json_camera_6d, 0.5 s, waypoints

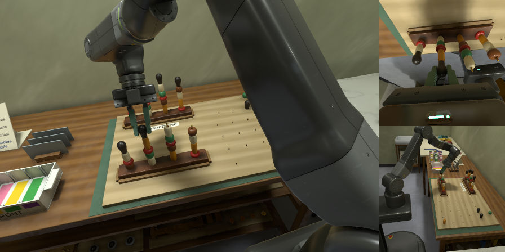R -131 12 576, 16 98 14, 98 -17 9, 24. Base. Camera 533, -9 -78 -61
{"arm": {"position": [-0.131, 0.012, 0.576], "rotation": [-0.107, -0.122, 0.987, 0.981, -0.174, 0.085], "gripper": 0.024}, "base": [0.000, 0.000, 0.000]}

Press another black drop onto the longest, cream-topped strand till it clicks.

{"arm": {"position": [-0.131, 0.011, 0.576], "rotation": [-0.111, -0.124, 0.986, 0.980, -0.178, 0.087], "gripper": 0.037}, "base": [0.000, 0.000, 0.000]}
